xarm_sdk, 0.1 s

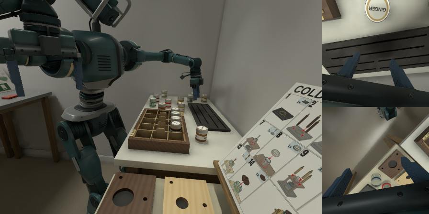R 258 -361 263, -1 0 -100, 26 97 0, 110. L 465 367 118, 17 2 -99, -1 100 2, 66. Base. Camera 649 -575 347, -39 86 -32, 90 43 5
right.set_servo_cartesian([258.5, -360.8, 262.8, -179.9, -0.4, 165.0])
right.set_gripper_position(850)
left.set_servo_cartesian([465.1, 366.6, 118.2, 178.8, 9.6, -179.9])
left.set_gripper_position(509)
base.move(0.0, 0.0, 0.0)

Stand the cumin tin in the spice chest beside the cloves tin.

right.set_servo_cartesian([258.4, -360.9, 262.8, -179.9, -0.4, 165.0])
left.set_servo_cartesian([465.0, 420.7, 117.5, 178.7, 11.2, -176.4])
